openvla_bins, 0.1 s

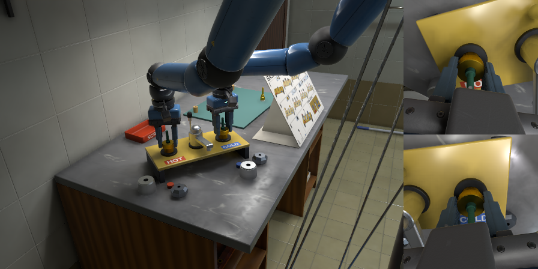R 72 -18 1151, 5 89 45, 88 -25 40, 38. L -109 26 1084, 5 89 45, 100 -4 -3, 38. Base. Camera 601, -5 -89 -45

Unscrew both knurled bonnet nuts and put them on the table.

128 128 128 128 92 109 0 128 128 128 126 92 110 76 128 128 128
